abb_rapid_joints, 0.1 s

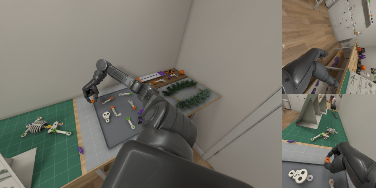R joints 34 54 -8 79 91 -89 -26, 461 -399 94, -21 31 -93, 82 57 0, 7, tips 16 31 124, 17 61 126, 6 45 63, -10 41 57, -22 41 52. L joints -19 33 38 111 21 -44 137, 404 608 102, 100 0 -6, 3 -82 57, 96, tips 15 12 123, 21 -106 124, 4 -106 125, -13 -107 122, -28 -104 102. Torso joints 318. Base. Head -69 41. Camera 32 -79 554, 25 -70 -66, -93 -36 2
T_ROB_R: MoveAbsJ [33.5,54.3,-7.9,78.5,90.7,-89.0,-26.1], vmax, fine, tool0;
T_ROB_R: g_MoveTo 6.9;
T_ROB_R: Set_thumb [16.0,30.9,124.4];
T_ROB_R: Set_index [17.1,60.7,126.2];
T_ROB_R: Set_middle [6.5,44.9,63.1];
T_ROB_R: Set_ring [-9.7,41.1,56.8];
T_ROB_R: Set_little [-21.7,40.7,51.6];
T_ROB_L: MoveAbsJ [-18.8,32.9,38.1,110.7,20.7,-43.7,137.2], vmax, fine, tool0;
T_ROB_L: g_MoveTo 96.0;
T_ROB_L: Set_thumb [15.1,12.0,123.1];
T_ROB_L: Set_index [21.1,-105.7,124.2];
T_ROB_L: Set_middle [4.0,-106.2,125.3];
T_ROB_L: Set_ring [-12.5,-106.9,121.5];
T_ROB_L: Set_little [-28.1,-104.4,102.2];
Set_torso [317.5];
Set_base [0.0,0.0,0.0];
Set_head [-69.2,41.1];

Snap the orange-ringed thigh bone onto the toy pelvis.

T_ROB_R: MoveAbsJ [29.3,54.5,-6.2,85.4,86.3,-81.6,-13.5], vmax, fine, tool0;
T_ROB_R: g_MoveTo 0.0;
T_ROB_R: Set_thumb [18.3,48.6,118.5];
T_ROB_R: Set_index [19.0,42.3,119.6];
T_ROB_R: Set_middle [6.5,45.0,63.1];
T_ROB_R: Set_ring [-9.7,42.0,55.9];
T_ROB_R: Set_little [-21.7,41.6,50.7];
